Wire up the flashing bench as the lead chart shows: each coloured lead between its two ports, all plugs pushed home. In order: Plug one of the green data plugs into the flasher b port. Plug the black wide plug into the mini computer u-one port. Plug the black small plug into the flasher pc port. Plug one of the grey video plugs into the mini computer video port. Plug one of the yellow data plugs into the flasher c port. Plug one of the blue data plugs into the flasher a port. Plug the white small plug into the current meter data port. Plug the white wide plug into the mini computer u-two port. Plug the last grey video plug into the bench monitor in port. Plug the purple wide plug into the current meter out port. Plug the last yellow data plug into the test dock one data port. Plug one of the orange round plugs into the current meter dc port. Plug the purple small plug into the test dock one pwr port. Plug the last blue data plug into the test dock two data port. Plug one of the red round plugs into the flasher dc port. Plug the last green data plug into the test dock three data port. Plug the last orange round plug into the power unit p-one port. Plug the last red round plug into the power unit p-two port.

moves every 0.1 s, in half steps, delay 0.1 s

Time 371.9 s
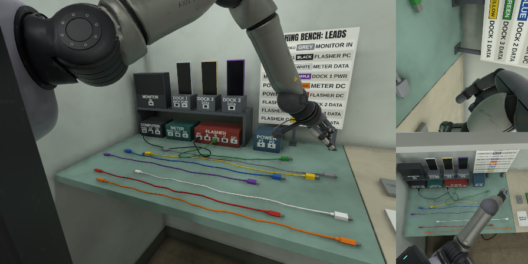C519 R594566394559575471544500590019t512518604i513561605m506537562r492534555e520470372

R504562512
R501538506
R499520503
hold
hold
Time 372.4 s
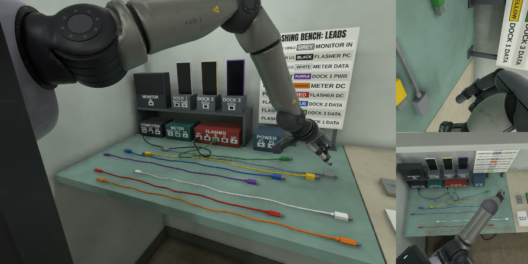C519 R596577397559575472544500590019t512518604i513561605m506537562r492534555e523480373

hold
hold
R497514499500496500500i500499500
R499532498499492498500
R499550498499490498500
R499556498500490500500t500501500
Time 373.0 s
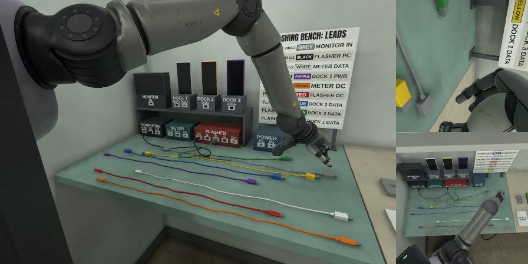C519 R596579397560575472542500591018t512518604i513561605m506537562r492534555e524482372

R498550501
R497538499
R498522501
hold
hold
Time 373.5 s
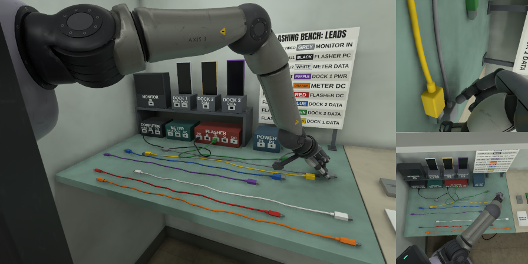C519 R596589397561575475538500592018t512519604i513561605m506537562r492534555e527491367

hold
hold
Rt500504500i500495500
hold
Rt500504500i500494500
Rt500504500i500494500
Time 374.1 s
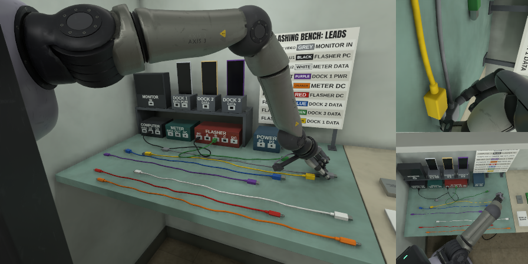C519 R596589397561575475538500592013t512522604i512557606m506537562r492534555e527491367

Rt500504500i500494500
Ri501493500
Rt501500500i501496499
Rt501508497i502488496m500500499r500500499
Rt502517494i503481492m500500497r500500497
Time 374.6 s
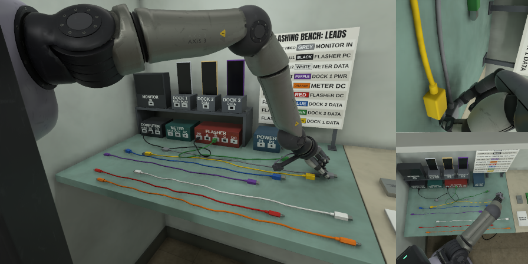C519 R596589397561575475538499592009t512523605i513553606m506537562r492534555e527491367

Rt502523491i504478490
R497496499t502519494i503482493m500500497
R499492498t501512497i502489497m500500497r500500498
R497484499t502514496i502487495r500500498
R498476501t501510497i501491497m500500497r500500498
